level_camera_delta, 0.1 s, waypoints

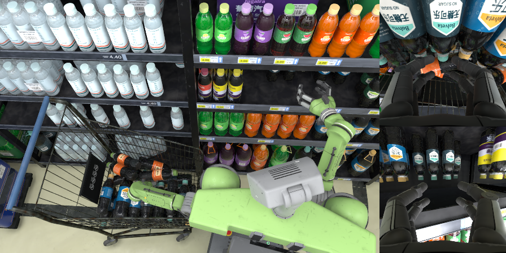R 431 1146 768, -22 25 94, -97 0 -22, 59, tips 18 -38 147, 18 38 146, -18 37 147, -18 -37 147. L -329 1777 571, 4 91 42, -100 0 9, 33, tips 18 24 146, 18 -24 146, -18 -24 146, -18 24 146. Base. Camera 2432, -5 88 47, 100 5 0

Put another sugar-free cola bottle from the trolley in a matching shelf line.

R500499500500500501501t500500500i500501500 L502525516502500500500t500500501i500499500m500499500r500501500 B500500500
